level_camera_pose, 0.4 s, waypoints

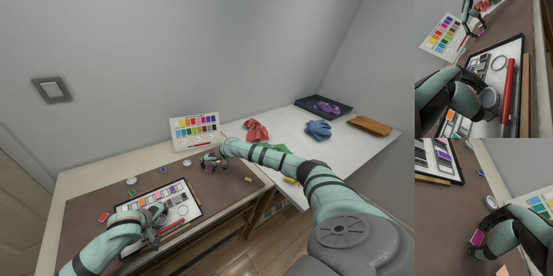R 29 587 496, 0 100 0, -91 0 42, 41, tips 13 13 104, 17 66 106, 3 66 105. L -145 588 247, 3 100 3, -27 4 -96, 37, tips 13 -15 104, 17 -64 105, 4 -64 105. Base. Camera 627, 2 62 78, 100 -4 0
R507647374500600500409500542041t500500500i500500500m500500500 L464647312503600503473504404037t500500500i500500500m500500500 B500500500

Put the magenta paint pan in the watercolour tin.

R507648374500600500409500542041 L464647312502600499473500404022t500496500i500502500m500502499
